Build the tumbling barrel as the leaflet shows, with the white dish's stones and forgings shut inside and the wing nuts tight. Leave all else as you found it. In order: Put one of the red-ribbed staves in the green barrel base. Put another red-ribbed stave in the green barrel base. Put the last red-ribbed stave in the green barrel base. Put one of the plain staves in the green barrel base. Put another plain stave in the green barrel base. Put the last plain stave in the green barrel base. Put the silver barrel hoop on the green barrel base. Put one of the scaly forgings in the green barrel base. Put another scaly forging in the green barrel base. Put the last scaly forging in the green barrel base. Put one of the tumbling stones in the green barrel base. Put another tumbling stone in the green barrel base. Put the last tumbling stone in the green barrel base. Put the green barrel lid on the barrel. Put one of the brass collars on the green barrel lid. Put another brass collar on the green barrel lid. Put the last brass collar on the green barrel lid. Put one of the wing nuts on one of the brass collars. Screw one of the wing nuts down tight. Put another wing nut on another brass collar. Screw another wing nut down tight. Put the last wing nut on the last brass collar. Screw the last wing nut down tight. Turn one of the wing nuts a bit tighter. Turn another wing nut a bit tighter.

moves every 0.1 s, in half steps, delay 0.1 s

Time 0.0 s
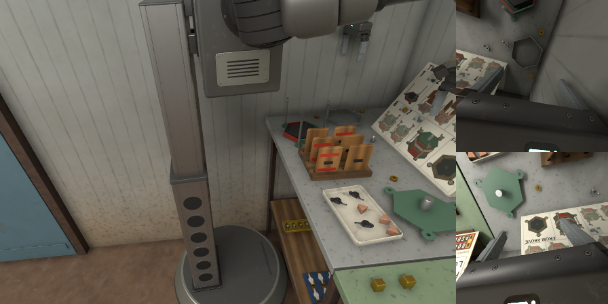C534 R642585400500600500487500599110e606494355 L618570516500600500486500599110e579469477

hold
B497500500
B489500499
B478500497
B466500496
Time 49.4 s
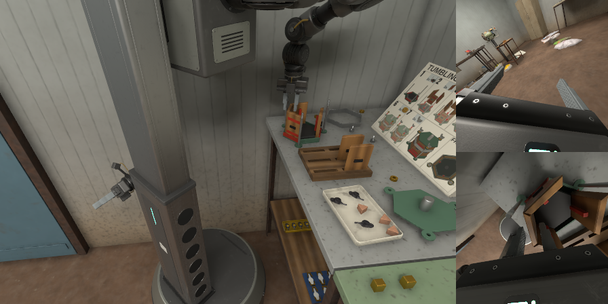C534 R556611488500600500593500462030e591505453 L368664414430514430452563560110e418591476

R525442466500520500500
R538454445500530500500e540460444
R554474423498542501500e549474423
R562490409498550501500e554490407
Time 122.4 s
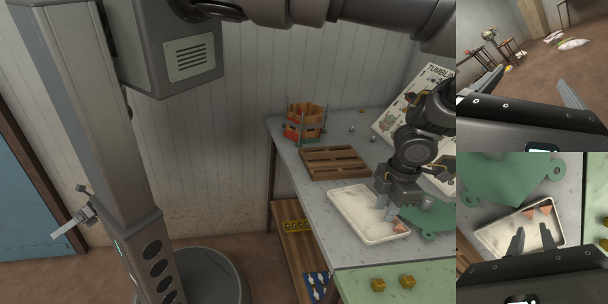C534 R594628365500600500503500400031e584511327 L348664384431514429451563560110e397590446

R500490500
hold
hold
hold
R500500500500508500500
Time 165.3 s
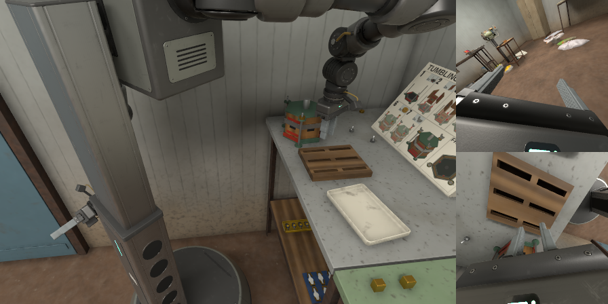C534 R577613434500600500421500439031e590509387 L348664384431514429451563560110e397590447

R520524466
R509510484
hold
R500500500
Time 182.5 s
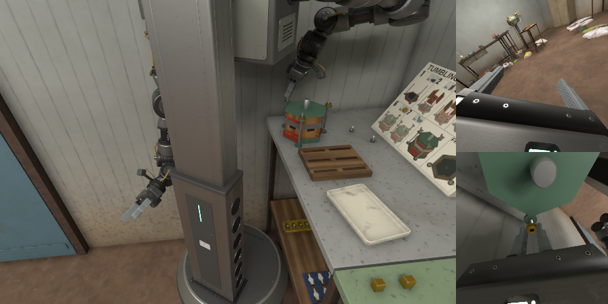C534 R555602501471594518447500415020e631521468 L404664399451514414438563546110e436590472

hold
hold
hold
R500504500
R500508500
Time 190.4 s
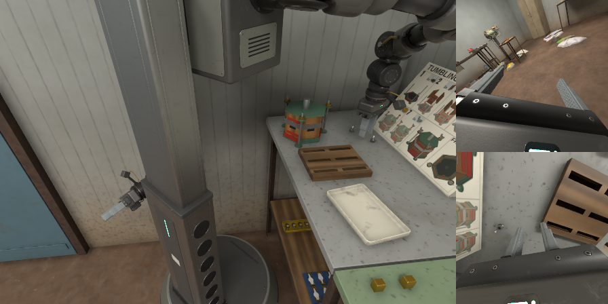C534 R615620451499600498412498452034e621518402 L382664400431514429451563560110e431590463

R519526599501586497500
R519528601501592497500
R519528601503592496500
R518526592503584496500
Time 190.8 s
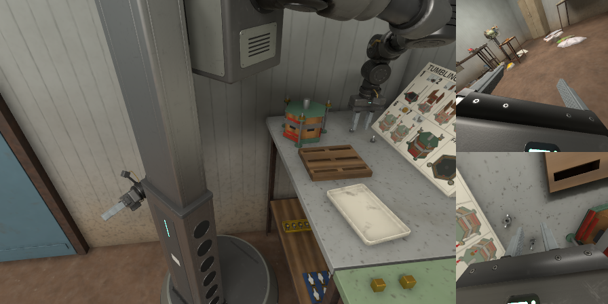C534 R620625471499600499401499513034e613526420 L382664400431514429451563560110e431590463

R514524576501570497500
R512518555501550497500
R507512535501530497500
R504504516502514499500
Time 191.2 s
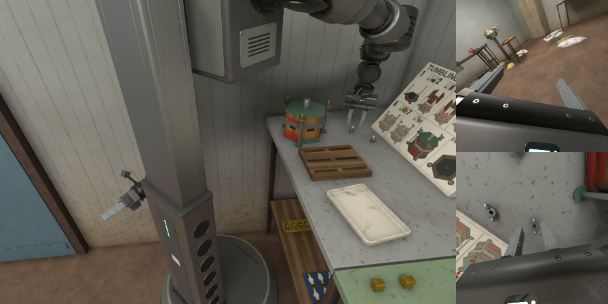C534 R622629483500600499413500549034e601531435 L382664401431514429451563560110e431590463

R501502506502504499500
R502500499
hold
hold
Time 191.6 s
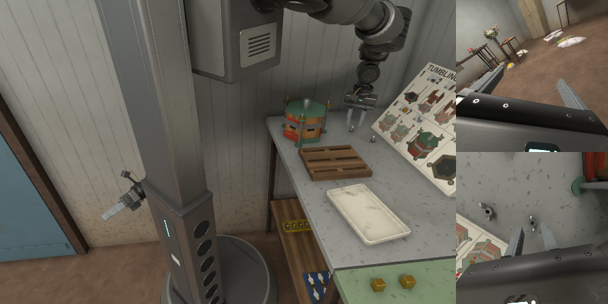C534 R622630484500600500414500551034e601531435 L382664400431514429451563560110e431590463

R497508499
R496518497
R496528497
R500528500
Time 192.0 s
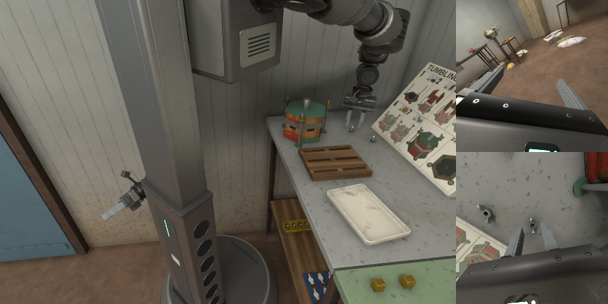C534 R622633484500600500414500551034e599533436 L382664400431514429451563560110e431590463

R500526500
R500520500500500500466
R498512501
R501504502
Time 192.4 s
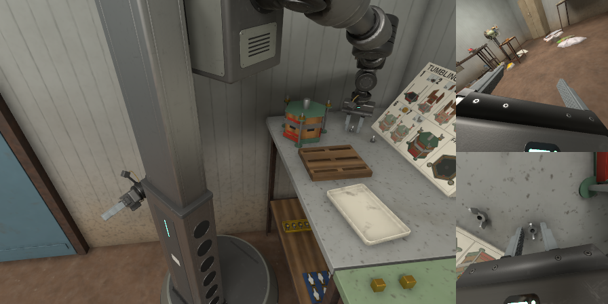C534 R621637484500600500414500551033e595536439 L382664400431514429451563560110e431590463

hold
hold
hold
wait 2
R496490500
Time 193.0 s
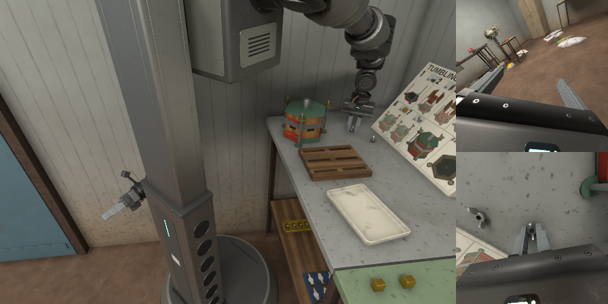C534 R622637484500600500414500551017e595536439 L382664400431514429451563560110e431590463

R489476501
R479452503500498500500e546466468
R467434502500492500500
R454416502500482500500
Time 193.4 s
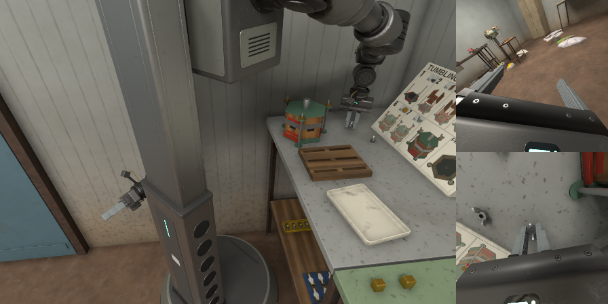C534 R619631484500600500413500550017e600533435 L382664400431514429451563560110e431590463

R446404504498472501500
R442398506498460501500e529438491
R441400509498452501500e522422502
R436410508499452503500e514410517
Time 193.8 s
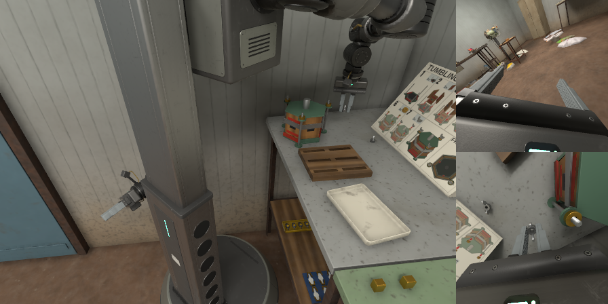C534 R606609486501600501403501525017e610518430 L382664400431514429451563560110e431590463

R433428507499458503500e503412523
R439454506498470501500e495440523
R450478504498482501500e491474521
R468498504
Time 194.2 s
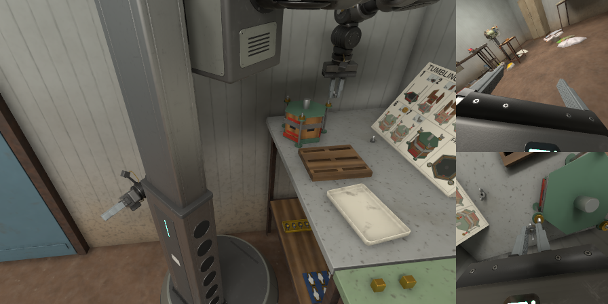C534 R594599487500600500400500503017e610505434 L381664401431514429451563560110e431590463

R486504503
R496504500
hold
hold
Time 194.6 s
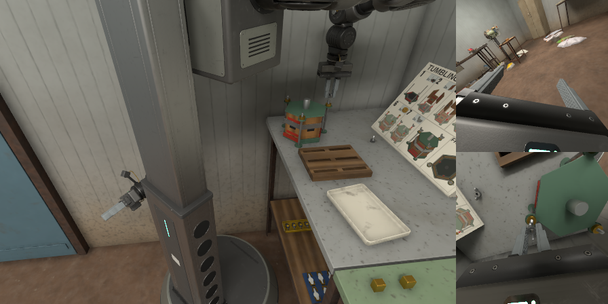C534 R592599487500600500400500502017e609506435 L382664400431514429451563560110e431590463

R500500500
hold
hold
hold
R500500496
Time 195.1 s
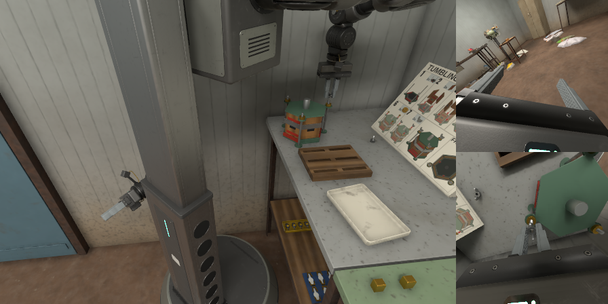C534 R592599487500600500400500502017e609506435 L382664400431514429451563560110e431590463

R501502493500498500500
R501504493
R502506495
R501510497
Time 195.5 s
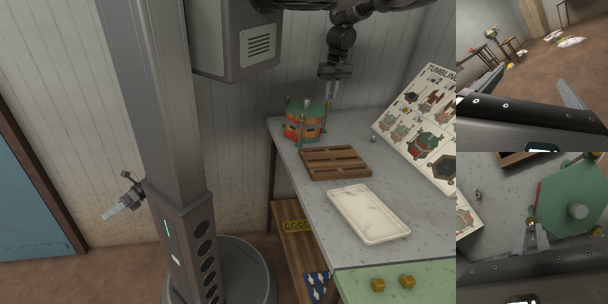C534 R592600486500600500400500501017e610506434 L382664400431514429451563560110e431590463

R500512500
R498510501
R498508501
hold
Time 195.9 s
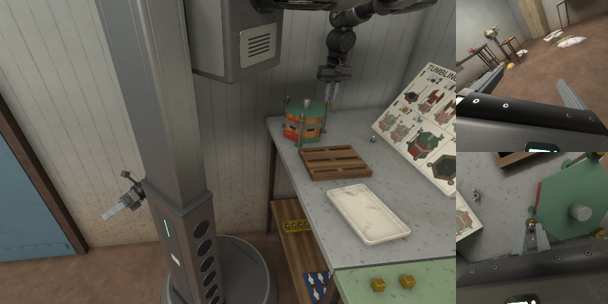C534 R592602486500600500400500501017e609508434 L382664400431514429451563560110e431590463

hold
hold
R500502500
R500504500
R500508500
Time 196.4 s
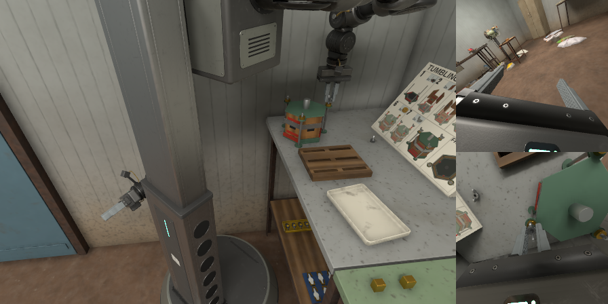C534 R592603486500600500400500501017e609508434 L382664400431514429451563560110e431590463

R500508500500500500523
hold
hold
hold
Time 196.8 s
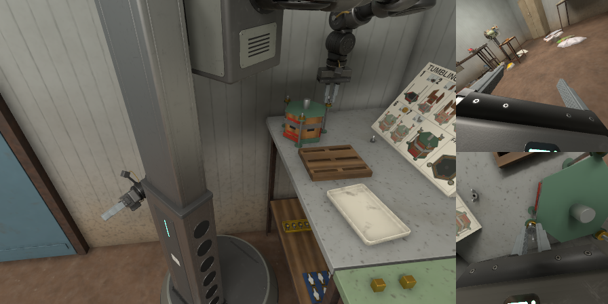C534 R592604486500600500400500501032e609509434 L381664400431514429451563560110e431590463

hold
hold
R501498502
R511492517
R523488531
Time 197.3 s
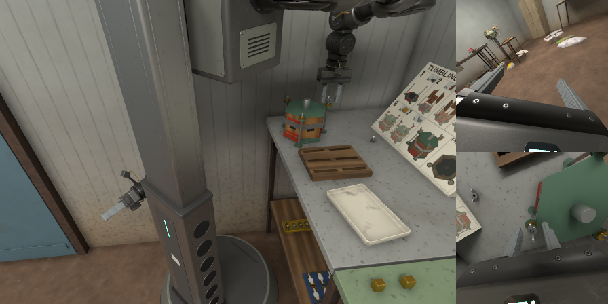C534 R593604486500600500400500501040e609509434 L382664400431514429451563560110e431590463

R534486529
R538486516
R540490494
R538494477
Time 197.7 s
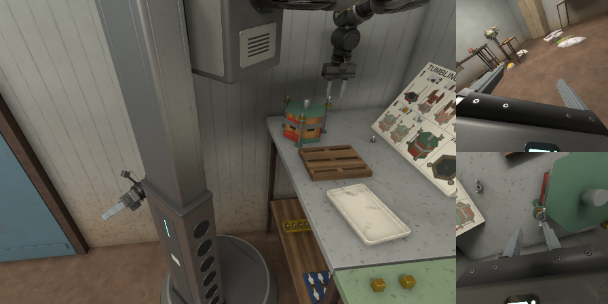C534 R600601491499600500400499501040e608507436 L381664401431514429451563560110e431590463

R526498463
R509500459
R492502456
R477502462e515496474
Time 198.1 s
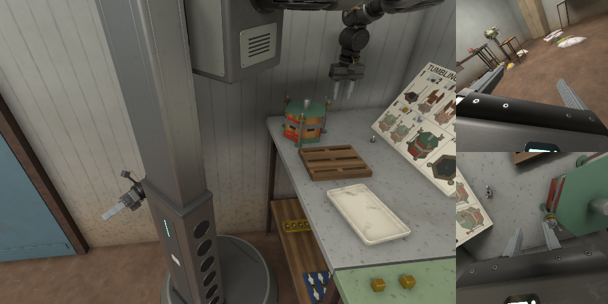C534 R603601485500600500400500502040e611507431 L382664400431514429451563560110e431590463

R465500478
R458500498
R462500518
R473500535
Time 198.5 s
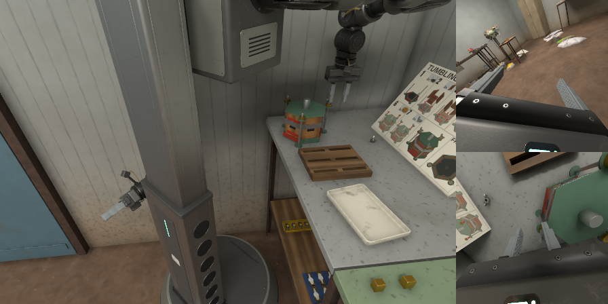C534 R596601482500600500400500502039e612507430 L382664400431514429451563560110e431590463

R490500544
R500500546
R518500538
R535500522
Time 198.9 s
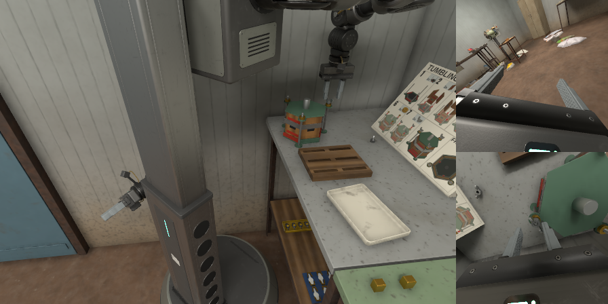C534 R595601489500600500400500501040e608507435 L381664400431514429451563560110e431590463

R542500502
R541500483
R528500467
R512500459
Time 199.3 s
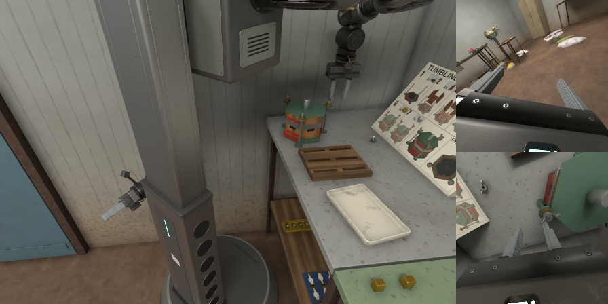C534 R603601488500600500400500501040e610507433 L381664400431514429451563560110e431590463

R495500457
R483502457
R467502472e508498486
R459500492
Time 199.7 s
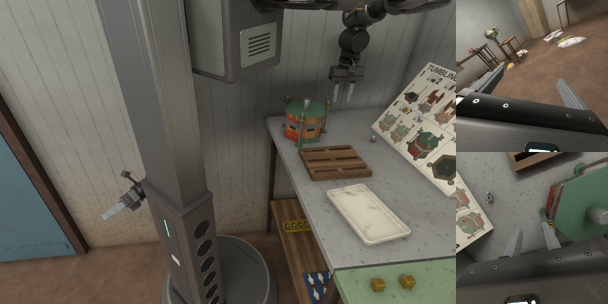C534 R600601481500600500400500502039e613507427 L382664400431514429451563560110e431590463

R462498518
R471500534
R484500543
R494500544
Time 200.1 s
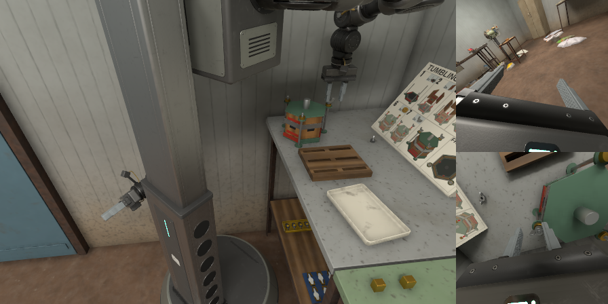C534 R595602484500600499400500501040e611507431 L382664400431514429451563560110e431590463

R515498540
R531500528
R543500508
R542500489
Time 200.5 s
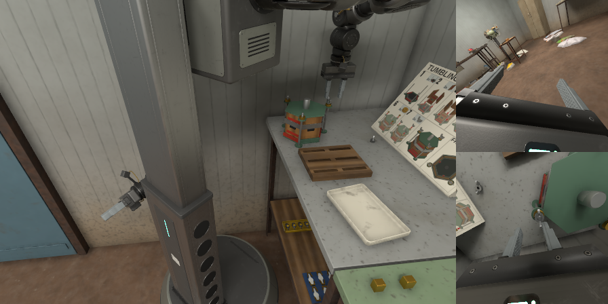C534 R599601491499600499400499501041e607507437 L381664400431514429451563560110e431590463

R532500471
R515502460
R500502454
R489502454
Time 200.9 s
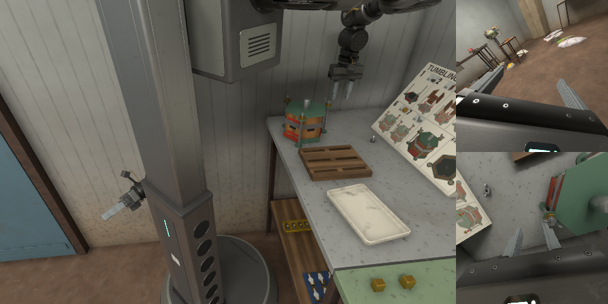C534 R603602485500600500400500502040e612507430 L382664400431514429451563560110e431590463

R472500470e510496481
R460500490
R461500512
R467500527
